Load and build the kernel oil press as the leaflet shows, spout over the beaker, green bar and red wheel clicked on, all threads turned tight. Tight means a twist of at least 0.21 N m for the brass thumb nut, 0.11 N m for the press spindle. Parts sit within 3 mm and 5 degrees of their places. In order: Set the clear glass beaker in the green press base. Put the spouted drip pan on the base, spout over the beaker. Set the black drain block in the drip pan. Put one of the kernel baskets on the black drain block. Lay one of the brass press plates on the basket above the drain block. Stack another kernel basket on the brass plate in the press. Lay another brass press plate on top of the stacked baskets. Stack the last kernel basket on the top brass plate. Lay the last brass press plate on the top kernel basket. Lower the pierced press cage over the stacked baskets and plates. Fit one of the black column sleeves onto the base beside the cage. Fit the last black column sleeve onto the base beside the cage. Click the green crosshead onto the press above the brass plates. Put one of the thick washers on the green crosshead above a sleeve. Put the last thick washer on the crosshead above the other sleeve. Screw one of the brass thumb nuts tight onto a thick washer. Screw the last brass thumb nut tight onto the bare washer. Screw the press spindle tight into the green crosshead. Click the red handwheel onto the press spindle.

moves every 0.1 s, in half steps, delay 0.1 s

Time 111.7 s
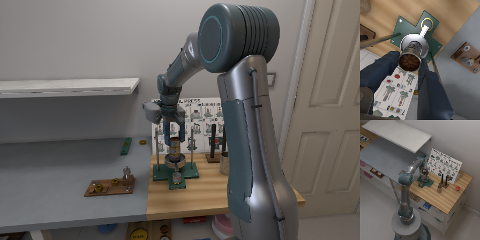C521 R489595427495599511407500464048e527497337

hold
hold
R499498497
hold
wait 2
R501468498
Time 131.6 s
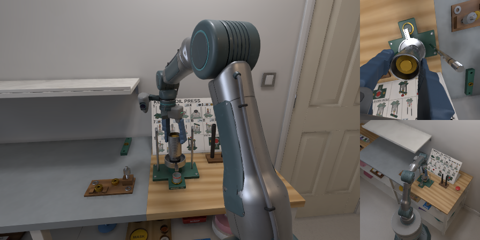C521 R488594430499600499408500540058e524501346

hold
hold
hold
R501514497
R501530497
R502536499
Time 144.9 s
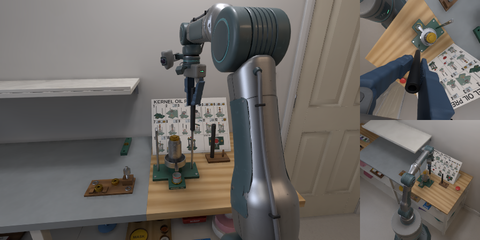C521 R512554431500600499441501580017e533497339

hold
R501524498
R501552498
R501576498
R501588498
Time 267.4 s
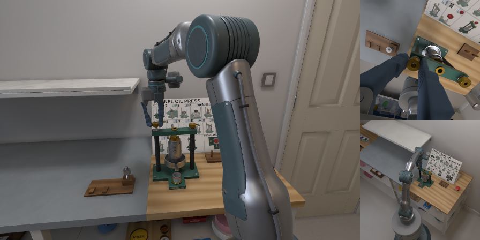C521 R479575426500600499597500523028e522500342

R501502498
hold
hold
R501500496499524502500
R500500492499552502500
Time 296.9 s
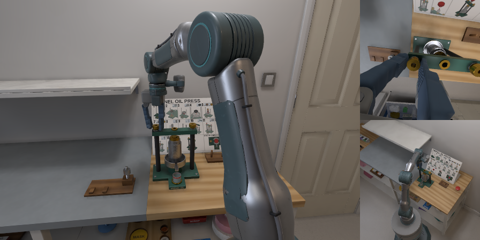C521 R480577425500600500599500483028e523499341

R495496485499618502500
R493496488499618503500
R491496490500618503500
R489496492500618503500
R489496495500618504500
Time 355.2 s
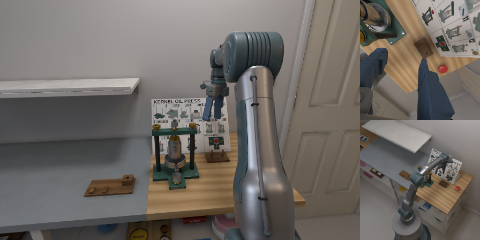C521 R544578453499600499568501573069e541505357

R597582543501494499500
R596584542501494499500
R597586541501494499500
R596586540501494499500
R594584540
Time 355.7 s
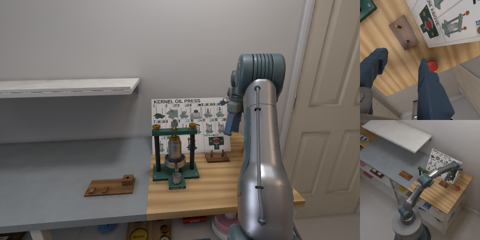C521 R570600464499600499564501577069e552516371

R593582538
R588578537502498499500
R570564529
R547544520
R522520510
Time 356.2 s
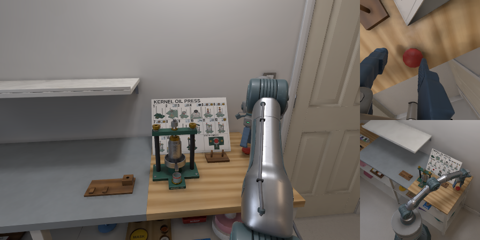C521 R592620474499600499562502578069e564533384

hold
hold
R497496497
R497498497
R497508500502500499500
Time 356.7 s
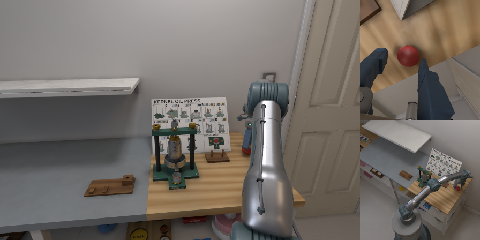C521 R594622475499600500562501578069e566536386

R496518501
R494532499
R496540498
R498532497
R498516497
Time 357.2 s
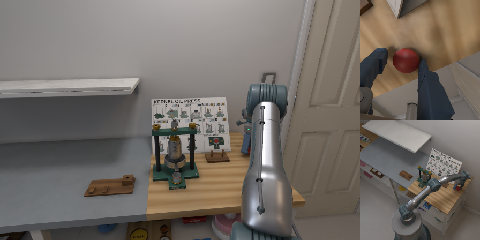C521 R594629475500600500562500578069e566537387

R496504495
R495498494500500500477
hold
hold
R499498498
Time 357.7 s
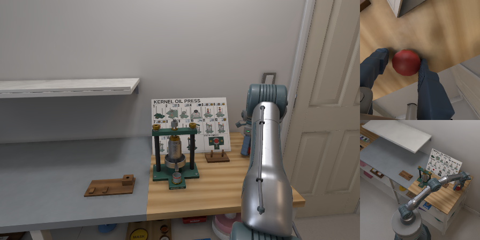C521 R593630474500600500562500578060e566537387

hold
hold
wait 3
R499486498
R498472497
R486448491
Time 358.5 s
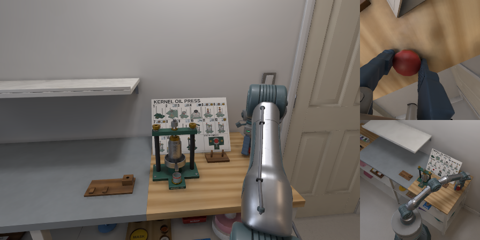C521 R593630475500600500562500578056e566538387

R471430484
R445414474
R423412461
R406412454
R403416451
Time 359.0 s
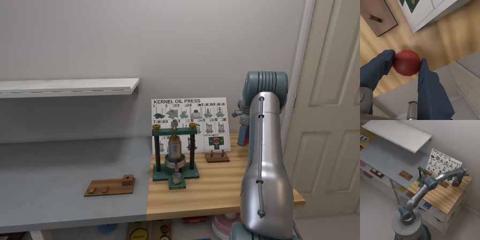C521 R583613470500600501562499578056e559525379

R402418451
R402418450
R404416448
R406414450
R408414448
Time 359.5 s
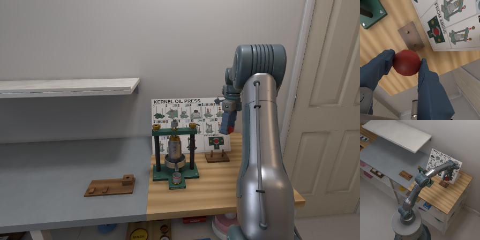C521 R558592458500600501562499578056e547509364

R408414449
R405418448
R401422446
R395432445
R391444446
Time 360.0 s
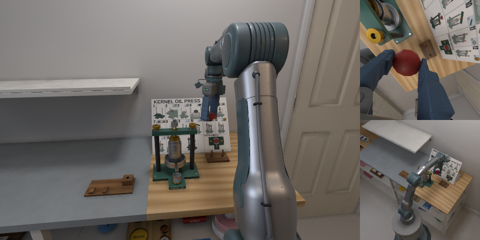C521 R534571444500600501562499578056e538501349

R388460447
R390472451
R410484459
R438494472
R468498485
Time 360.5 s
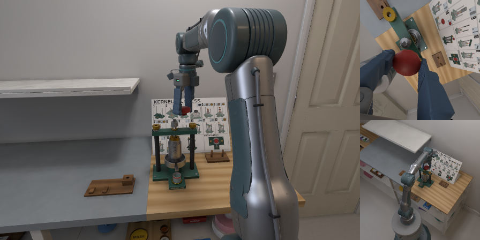C521 R507561432501600500562499578056e531497340

R489498495
hold
hold
hold
hold
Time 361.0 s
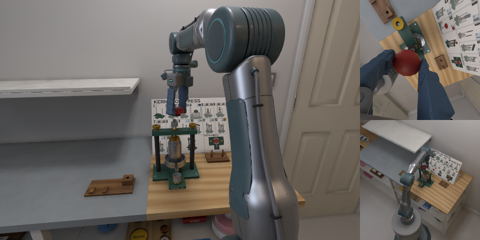C521 R502561430500600500562500578056e530497339

hold
R502498499
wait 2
R492502506
R484508512
R482514513498500501500
R487516509
R494512505
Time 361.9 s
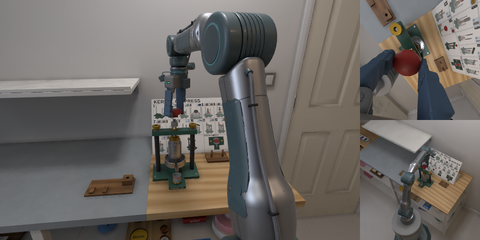C521 R499564433500600499562501578056e529499342

R498510501
R502508496
R503508495
R502506496
R502508499
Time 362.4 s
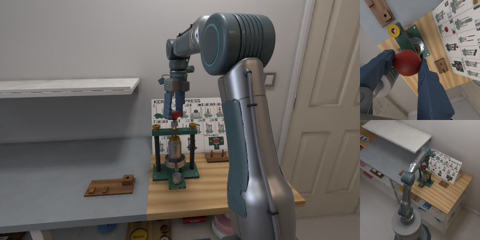C521 R499566433499600499562501578056e528499343

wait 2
R500506497
R502504496
hold
R503504495
R505504496
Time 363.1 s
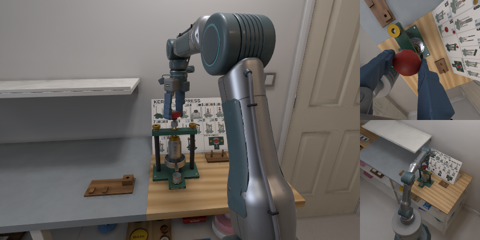C521 R499566433499600499562501578056e528499343

R506504498
R504504499
R504504502502500499500
R503504500
R501504502
R499504498
hold
R499504496
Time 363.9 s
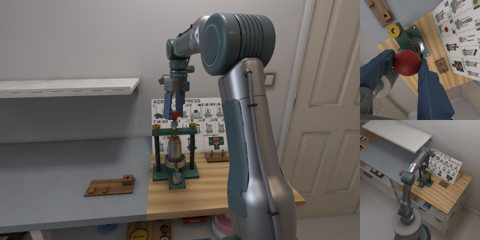C521 R499566433499600499562501578056e528499343

hold
R502506496
R503508498
hold
hold
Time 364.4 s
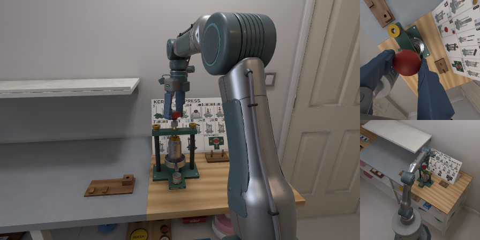C521 R499566433499600500562501578056e528499343

R502498499
R503488497
R508480491
R513476484
R518478484
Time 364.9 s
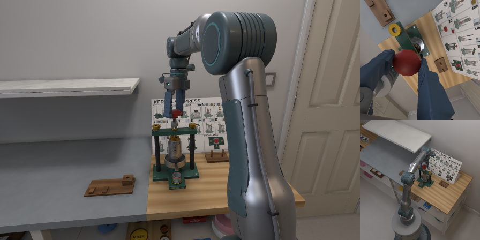C521 R500564432500600500562500578056e529499342

R516482485
R511488492
hold
hold
R500498497
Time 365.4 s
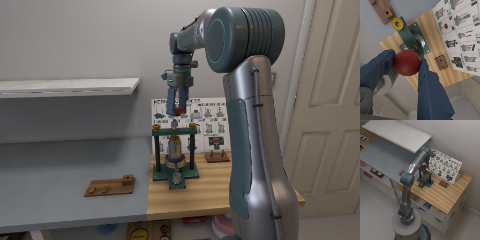C521 R502561430500600500562501578056e530497339

R500498497
R492502503
R486508511
R483514513
R487518510
R494514505
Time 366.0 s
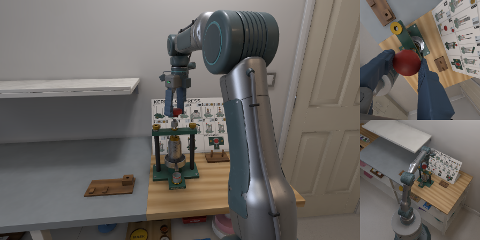C521 R500563432500600500562501578056e529498342

R499508498
R502506496
R504508495
R503508498
R503510498
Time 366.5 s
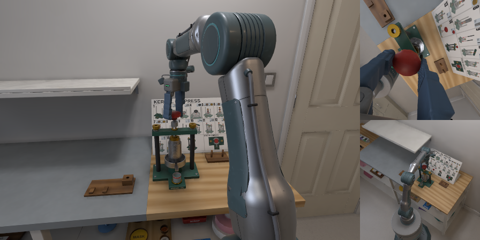C521 R499566433499600500562501578056e528499342

hold
hold
R502508496
R500504494
hold
R503504495
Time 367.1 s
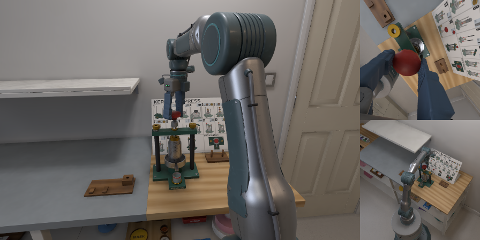C521 R499566433499600500562501578056e528499342

R505504496
R506504498
R506504501
R504504502
R503504503
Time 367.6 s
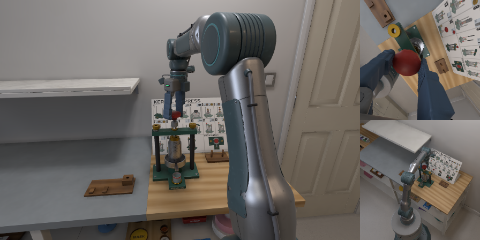C521 R499566433499600499562501578056e528499343

R500504503
R497504500
R497504497
R498504494
R499504493
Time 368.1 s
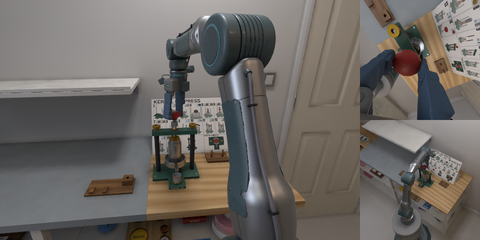C521 R499566433499600500562501578056e528499343

R501508494
R503510498
hold
hold
R503500497
R503490497
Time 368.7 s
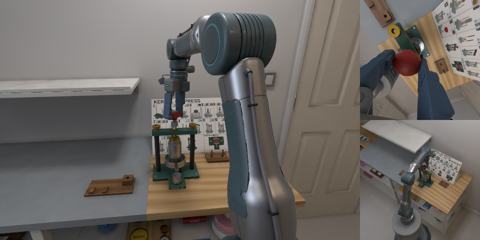C521 R499566433499600500562501578056e528499343

R509482492
R514476486
R518476484
R516480485
R510488490
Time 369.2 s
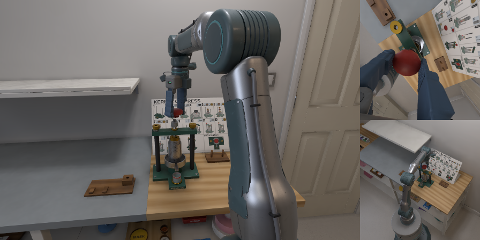C521 R501563431499600500562500578056e529498340

hold
hold
hold
R494502505
R487506510
